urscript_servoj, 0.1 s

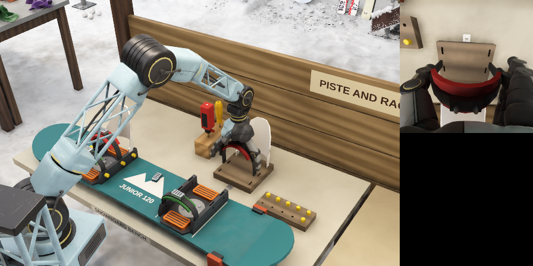R joints 38 45 13 89 -12 48 -94, 708 -364 100, -1 1 -100, 28 96 1, 136, tips 0 -82 177, 30 98 175, 0 78 179, -30 105 172. Torso joints 544. Base. Camera -652 -810 1239, 75 33 -58, 36 -93 -6
servoj([0.6639, 0.7873, 0.2246, 1.5480, -0.2070, 0.8406, -1.6486])
rq_move(27)
set_thumb([0.000, -0.082, 0.177])
set_index([0.030, 0.098, 0.175])
set_middle([0.000, 0.078, 0.179])
set_ring([-0.030, 0.105, 0.172])
set_torso([0.544])
set_base([0.000, 0.000, 0.0000])

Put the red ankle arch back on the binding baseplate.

servoj([0.6980, 0.6748, 0.2368, 1.6976, -0.1974, 0.8085, -1.6595])
rq_move(52)
set_thumb([0.000, -0.036, 0.179])
set_index([0.030, 0.096, 0.176])
set_middle([0.000, 0.009, 0.172])
set_ring([-0.030, 0.108, 0.170])
set_base([0.000, 0.000, -0.0003])
